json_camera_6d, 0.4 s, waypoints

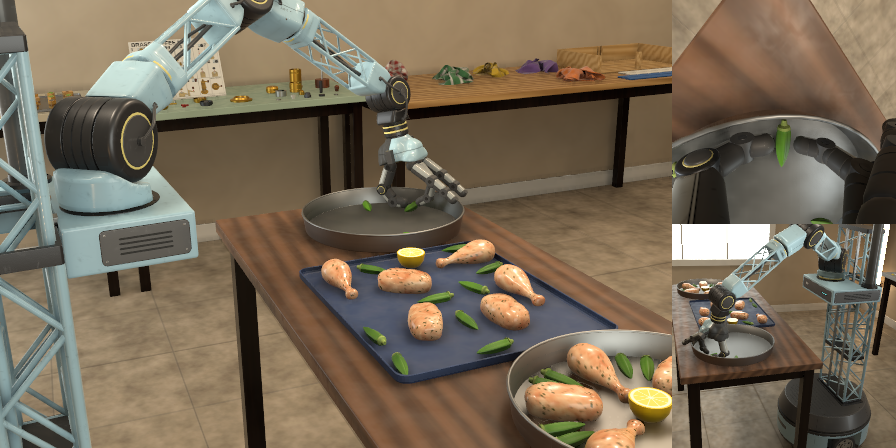R 188 -46 2010, 23 95 20, 83 -9 -54, 22, tips 0 -24 158, 30 123 158, 0 22 160, -30 123 158. Base. Camera 604, -3 -95 -31
{"arm": {"position": [0.188, -0.046, 2.010], "rotation": [0.500, -0.292, 0.815, 0.834, -0.090, -0.544], "gripper": 0.022, "thumb": [0.000, -0.024, 0.158], "index": [0.030, 0.123, 0.158], "middle": [0.000, 0.022, 0.160], "ring": [-0.030, 0.123, 0.158]}, "base": [0.000, 0.000, 0.000]}

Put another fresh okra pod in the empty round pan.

{"arm": {"position": [0.186, -0.076, 1.992], "rotation": [0.500, -0.291, 0.815, 0.834, -0.090, -0.544], "gripper": 0.021, "thumb": [0.000, -0.024, 0.158], "index": [0.030, 0.124, 0.157], "middle": [0.000, 0.021, 0.160], "ring": [-0.030, 0.124, 0.157]}, "base": [0.000, 0.000, 0.000]}
